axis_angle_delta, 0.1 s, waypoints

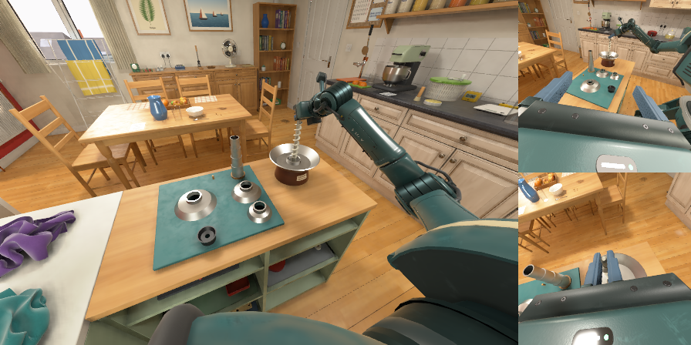R 645 -405 278, 83 -9 -54, -10 -99 1, 11. L 362 362 357, 39 -90 -17, -91 -37 -17, 110. Base. Head -22 38. Camera 110 -32 513, 73 -29 -62, -37 -93 0

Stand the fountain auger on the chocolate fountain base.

right position: 0.0 0.0 -0.1; rotation: 0.39 0.92 0.01 0.4; gripper: 4.2
left position: 0.0 0.0 0.0
base: 0.0 0.0 0.0
head: 0.1 0.0
